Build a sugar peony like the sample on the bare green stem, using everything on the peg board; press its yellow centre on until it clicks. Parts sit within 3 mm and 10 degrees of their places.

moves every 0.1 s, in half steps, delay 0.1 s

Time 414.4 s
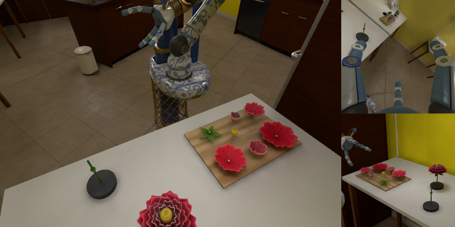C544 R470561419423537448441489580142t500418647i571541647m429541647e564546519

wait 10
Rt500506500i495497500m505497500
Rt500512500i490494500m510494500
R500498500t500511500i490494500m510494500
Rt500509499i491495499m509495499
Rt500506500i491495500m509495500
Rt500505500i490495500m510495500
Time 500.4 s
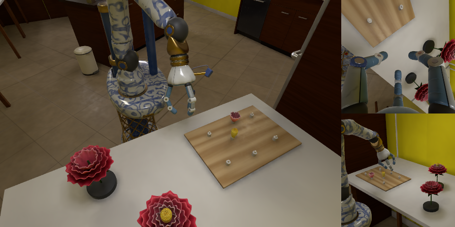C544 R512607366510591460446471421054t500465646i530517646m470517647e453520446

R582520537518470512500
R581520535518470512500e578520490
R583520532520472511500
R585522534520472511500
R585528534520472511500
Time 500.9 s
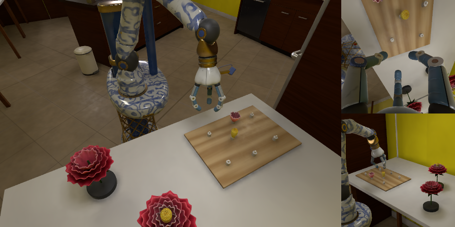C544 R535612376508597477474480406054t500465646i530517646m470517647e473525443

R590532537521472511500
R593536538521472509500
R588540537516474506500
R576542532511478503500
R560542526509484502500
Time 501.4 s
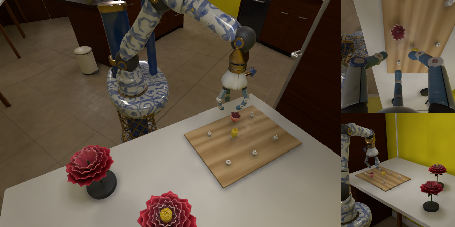C544 R558621386502600496500496400054t500465646i530517646m470517647e494537436

R539538515
R520532507502498499500
R507522504
R502514501
R500508500499500498500
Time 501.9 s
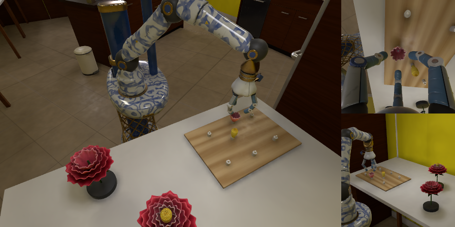C544 R568631391500600501508501400054t500465646i530517646m470517647e502545434

hold
hold
hold
R500508500
R500520500
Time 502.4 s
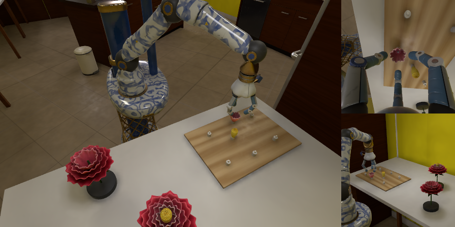C544 R568632391501600500508500400054t500465646i530517646m470517647e502545434

R499526498
R499528498
R500526500
R500522500
R498516501
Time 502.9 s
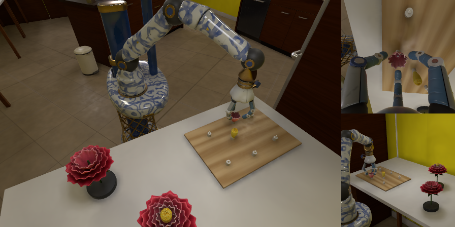C544 R568639391501600500508500400054t500465646i530517646m470517647e504547433

R498510501
R500504500
hold
Rt500502500i498499500m503499500
Rt500504500i496498500m505497500
Rt500504500
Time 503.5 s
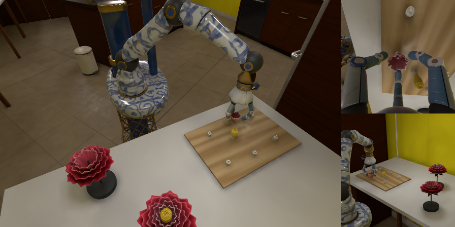C544 R568641391501600500508500400052t500466646i529517646m471517647e505547433

Rt500504500i496498500m505497500
Rt500504500i496498500m505497500
Rt500504500i496498500m505497500
Rt500499500i496497500m501500500
Rt500503499i496497499m505497498
Rt500508497i491495496m511494495
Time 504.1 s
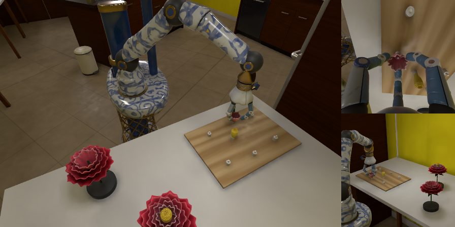C544 R568641391501600500508500400041t500471647i525514647m476514647e504547433

Rt500512496i487493494m515491493
hold
R500496500
R500492500i488494495
R500486500
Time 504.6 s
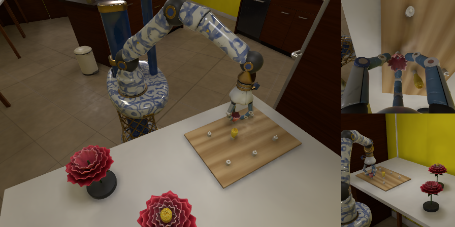C544 R568641391501600500508500400037t500472646i523513646m478513646e504547433

R500478500
R500470500
R498466501
R500466500
R500470500
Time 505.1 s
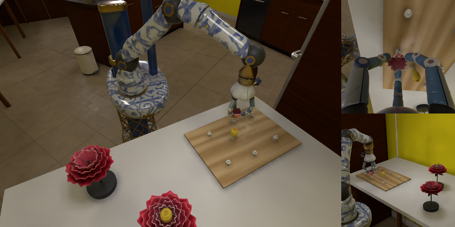C544 R568635391501600500508500400037t500472646i523513646m478513646e503545434

R500480500
hold
hold
hold
hold
R495486497500502500500
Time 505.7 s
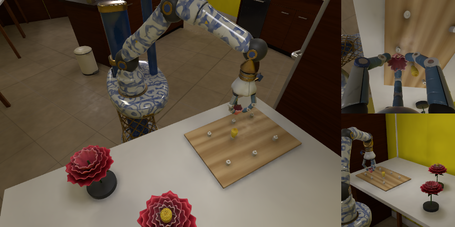C544 R568630391501600500508500400037t500472646i523513646m478513646e502544434

R485472491500504500500
R466460482498510499500i488495495m513491494
R448456474495514497500
R429454467490518492500
R417456458487520489500
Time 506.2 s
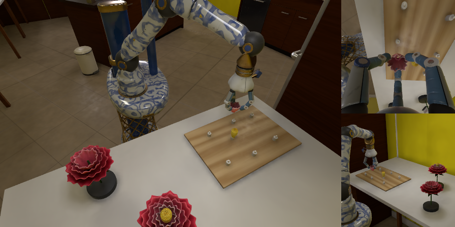C544 R562623387502600498501498400037t500472646i523513646m477512646e496539435

R410460455482522488500
R410464455482524486500
R413468459481526482500
R413472459481526482500
R413474459481526482500
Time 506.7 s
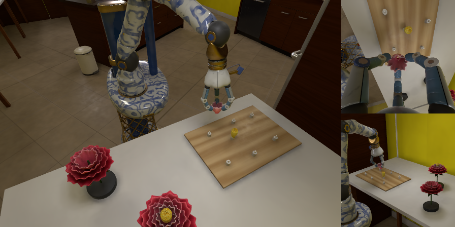C544 R539613375514597481479484404037t500472646i523513646m477512646e474526441

R414476456485528481500
R409476453489528480500
R407476452491528482500
R407476452496530485500
R407478452503530487500
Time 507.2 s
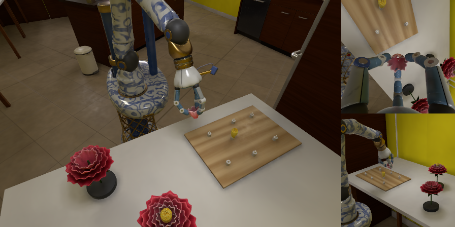C544 R515606363523590464452479415037t500472646i523513646m477512646e453520445

R406480450508530492500
R408482449513530495500
R408482449518530497500
R410482449523528500500
R415484450523528502500
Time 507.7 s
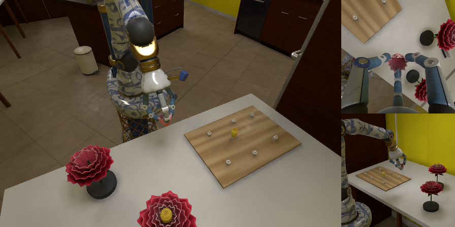C544 R490600350521592466429490430037t500472646i522513646m477512646e449520444

R415486452524528506500e559514449
R415486452525526508500e566522435
R417488451525526510500
R415492450523526510500
R408492447521526511500
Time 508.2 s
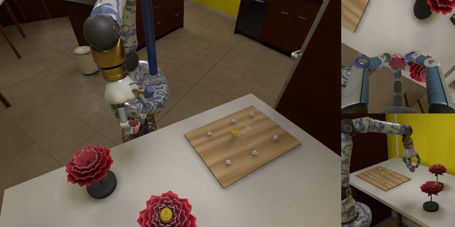C544 R467597338511598484415501448037t500472646i522513646m477512646e463525429

R406496448520524511500
R408502449515522511500
R420510455510518506500
R433514464505514503500
R452520473501508502500
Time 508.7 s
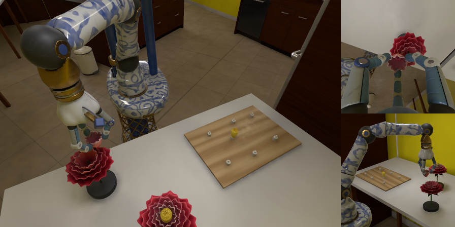C544 R443597325502600499406502467037t500472646i522513646m477512646e464537405

R471524483
R486522493
R496518499
R500512500
R500508500
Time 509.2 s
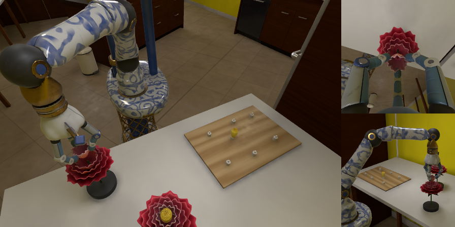C544 R435602321501600500405501470037t500472646i522513646m477512646e461541399

R500504500
hold
R500500500i490495496m514492494
hold
hold
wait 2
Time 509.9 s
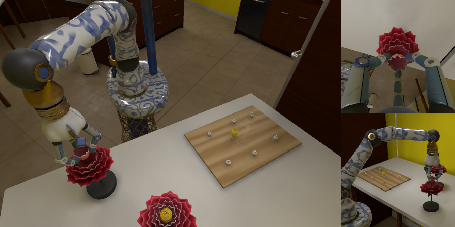C544 R435604321501600499405501470037t500472646i523513646m477513646e462541399

hold
R500504500499500502500
R500508500
R500510500499500502500
R500510500
R500510500
R500510500
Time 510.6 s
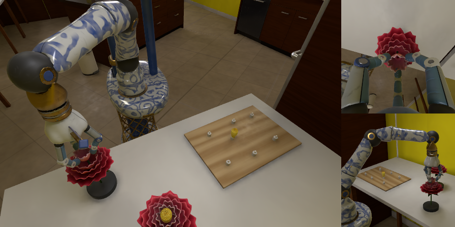C544 R435606321499600498405499470037t500472646i523513646m477513646e463541400

R500510500
R500510500
R500510500
R500508500
R500504500
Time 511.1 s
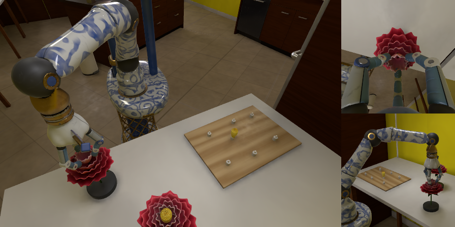C544 R435609321500600498405499470037t500472646i523513646m477513646e463541399

R500502500
hold
hold
Rt499508497i493496497m511493495
Rt500503499i497499499m504498499
R500498500t500499500i500501500m499500500
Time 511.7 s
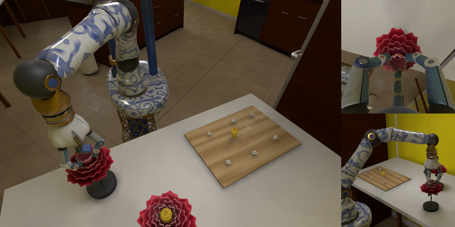C544 R435609321499600498405499470038t500472646i523513646m477513646e463541399

Ri501501500m499500500
Rt500498500i501501500m499501500
Rt500497500i502501500m498501500
Ri502501500
Ri502501500
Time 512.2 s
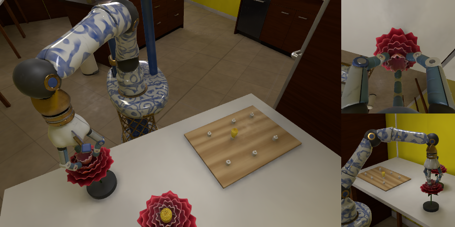C544 R435609321499600498405499470043t500469646i525515646m475514647e463541399

Rt500498500
Rm499501500
Ri502500500
Rt500501500i501500500m498501500
hold
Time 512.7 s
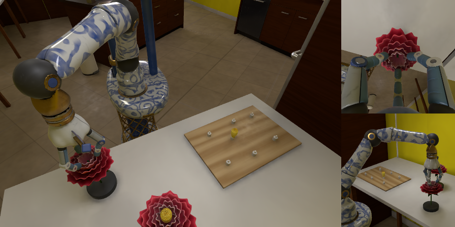C544 R435609321499600498405499470047t500467646i527515646m474515647e463541399

hold
R500484500
R505468503500498500500
R525458510500492500500
R551462520500484500500t500501501i499500501m503499500
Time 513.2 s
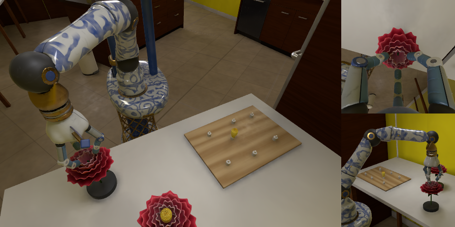C544 R436605321499600498405499469047t500468646i527515646m472515647e463540400

R578472529500476500500t500503501i497499501m505498500
R594484536500472500500t500504501e531476548
R599492538502468499500t500502500i499499500m501500500e532480550
R601500540501464498500t500507498i492495497m508495497e525482547
R599504538499464498500t500502500i498499500m501499500
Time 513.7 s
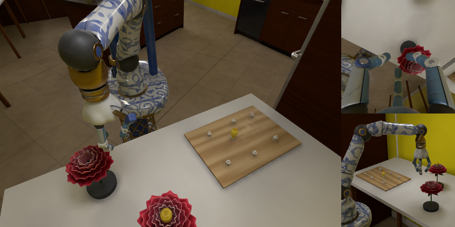C544 R459599330500600498415498447040t500472647i524514647m476514647e469534411

R601506538500462500500t500505498i494497498m506496498
R596508537500462500500t500499500i502501501m497501501
R592510534502462499500t500499501
R587512533502462499500t500498501
R589514533502462499500
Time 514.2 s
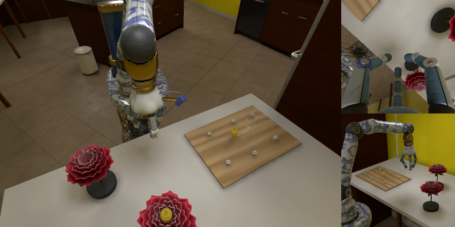C544 R485602339500600497439498421034t500475646i522513646m478512646e473531422

R587514533499462498500
R587514531499462498500
R587516533500462500500
R589518533502462499500
R589518533502462499500
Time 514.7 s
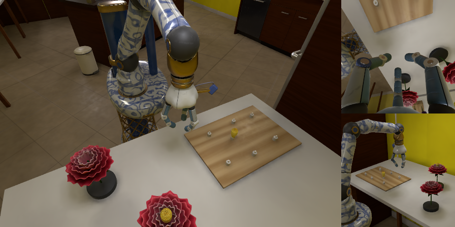C544 R509606348501600498470498405036t500474646i522513646m477512646e478531425

R589520533500462500500
R592524534500462500500e539518506
R594526536502462499500
R598530535502462499500
R596532535502466499500
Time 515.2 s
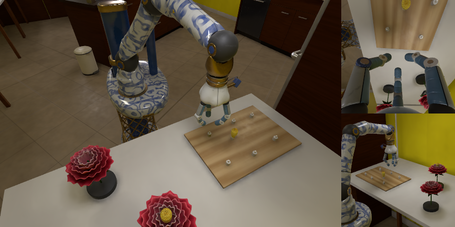C544 R533612357501600499505499400036t500474646i522513646m477513646e488536426

R596536537500468500500
R592540536499470498500
R580542531499474498500
R564542525499480498500
R541538514499488498500
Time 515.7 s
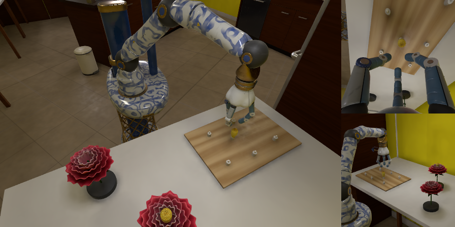C544 R557623366500600500532500405036t500474646i522513646m477512646e500546425

R520534507
R507522502
R502514501
R500508500
hold
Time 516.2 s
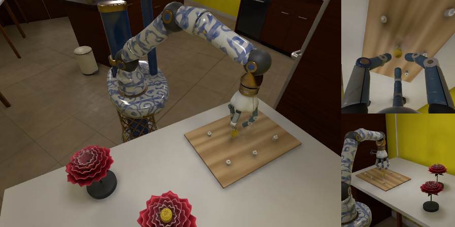C544 R561629368501600500535499407036t500474646i522513646m477512646e503550424

hold
hold
R500510500
R500520500
R500526500
R500528500
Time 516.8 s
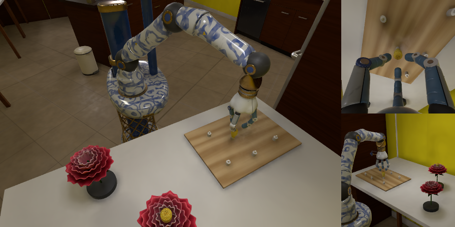C544 R561632368501600500535499406036t500474646i522513646m477512646e504550424

R498526501
R498522501
R500516500
R500510500
hold
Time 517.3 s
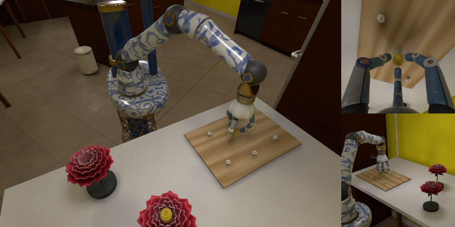C544 R561638368501600500535500406036t500474646i522513646m477512646e505552423

hold
hold
Rt500505500i497498500m504498500
R500500500
Rt500505500i496498500
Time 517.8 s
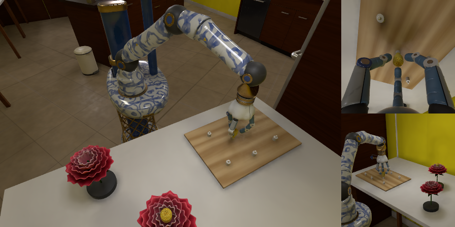C544 R561639368501600500535499406032t500477646i521512646m479512646e505552423

Rt500505500i496498500m504498500
Rt500505500m504498500
Rt500505500i496498500
Rt500501500i499500500m501500500
Rt500510495i488493493m513492493
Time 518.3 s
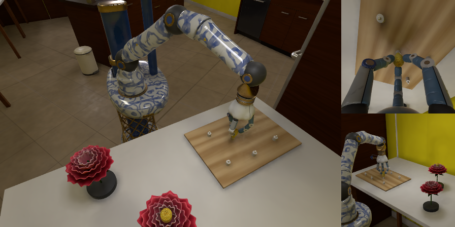C544 R561639368501600500535499406023t500483647i517510647m482510647e505552423

Rt500519489i476486484m524486484
Rt500522487i473484482m527484481
R500498500t500517491i479487487m522487486
R500494500
R500488500
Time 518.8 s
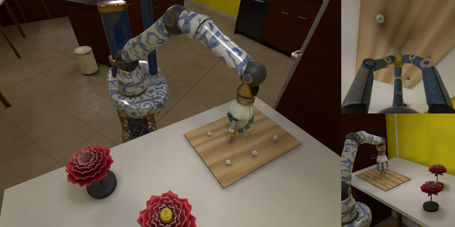C544 R561639368501600500535499406019t500484646i516509645m484509646e505552423

R499482498i479488487
R499474498
R500466500
R499464502e498494507
R500468500e500496506
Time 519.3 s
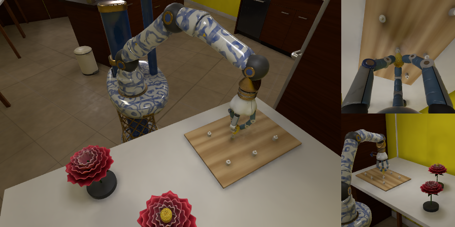C544 R561632368501600500535499406020t500484646i516509645m484509646e504550424

R500476500
R500488500
hold
hold
hold
hold
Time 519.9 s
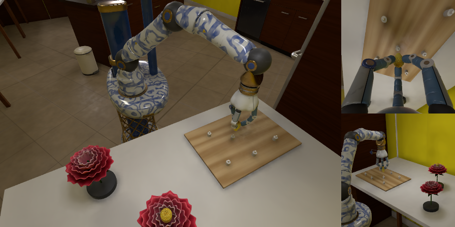C544 R561628368501600500535499406020t500484646i516509645m484509646e503550425

R495484497500502500500
R486468495500504500500
R464458489495506497500
R444452482491508496500
R423450475485510491500
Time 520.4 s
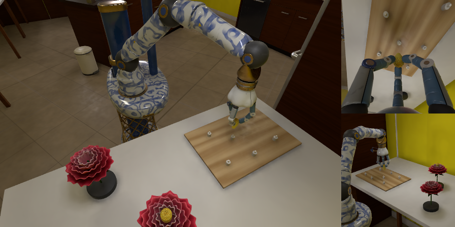C544 R556622366503600497532497405020t500484646i516509645m484509646e500546426

R407452468478512487500t500519490i476486485m525486484
R401458470473512484500t500521488i473485482m528484481
R403462469469512483500t500523486i471483479m531483478
R405466469468514481500
R405470469470514481500m530483478
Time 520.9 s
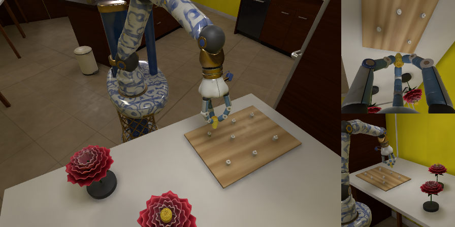C544 R532610357515595474519471406019t500485646i516509645m484509646e479529436

R401470468474514480500
R400472466479516483500
R397474463488516485500t500521488i473485482m528484481
R397474463495516489500t500517491i477488486m523487485
R397476461504516493500t500516491i479488487m522487486
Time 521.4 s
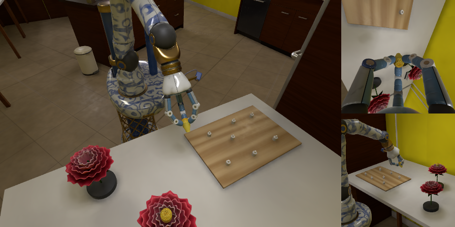C544 R506602348524585454500452412019t500485645i516509645m484509646e455521443

R397476461514518496500t500517491i477487486m524487485
R398478458521518503500t500516491i479488487m522488486
R398480458529516507500t500517491i477488486m524487485
R400480458532516510500t500520489i474486483m526485482e561518441
R405482459534516512500t500522487i472484480m529484479
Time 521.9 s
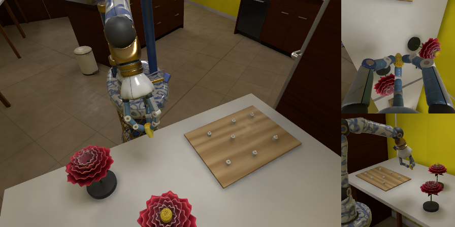C544 R478596337518592466486468406019t500484646i516509645m484509646e454521440

R407486460533516514500t500523486i471484479m530483478
R403488459533516516500
R398494458531514515500
R398500458524514512500
R407508462517512508500
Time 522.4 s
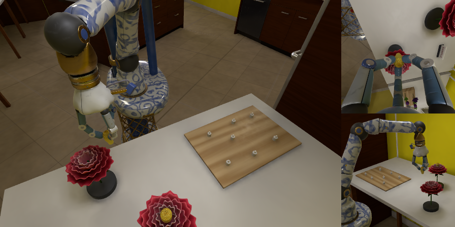C544 R451593328505600492476493403019t500485645i516509645m484509646e465531416

R424514470510508506500
R447520479
R468522488501502502500t500520489i473485482m528484481
R484522494t500515492i479488487m522488486
R495520497
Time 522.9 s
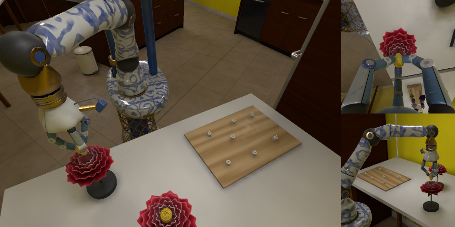C544 R436598322501600498471499404019t500485645i516509645m484509646e461539401

R500514500t500516492
R501508502i478489487
R500504500
R500502500
hold
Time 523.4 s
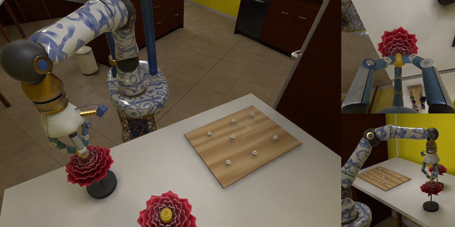C544 R435601322501600498471498404019t500484646i516509645m484509646e461539401

hold
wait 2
R500502500498500501500
R500506500497500503500
R500510500497500503500
R500510500
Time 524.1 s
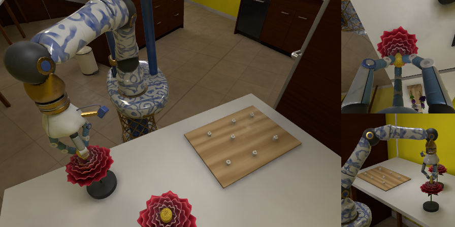C544 R436602322500600496471497404019t500484646i516509645m484509646e461539402

R500510500
R500510500
R500510500
R500508500
R500508500
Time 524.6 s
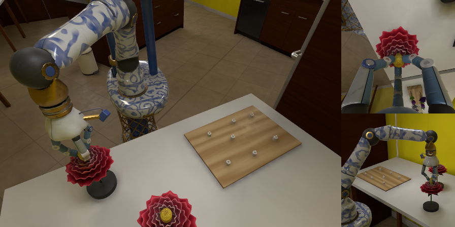C544 R435605322500600496471496404019t500484646i516509645m484509646e462539402

R500510500
R500510500
R501510502e508504498
hold
R500502500
